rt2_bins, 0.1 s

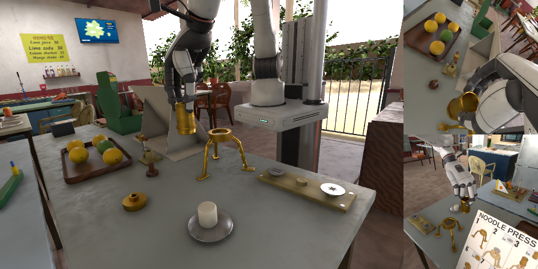R 582 215 1026, 3 1 -100, 3 -100 -1, 40, tips 22 34 176, 33 95 178, 8 97 178, -14 61 79, -31 59 72. Base. Camera 798 739 1115, -43 -85 -30, -88 47 -9

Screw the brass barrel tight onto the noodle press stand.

0 108 128 130 127 128 115 207 128 128 128 128 128 128 128 128 128 128 128 128 128 128 128 128 128 128
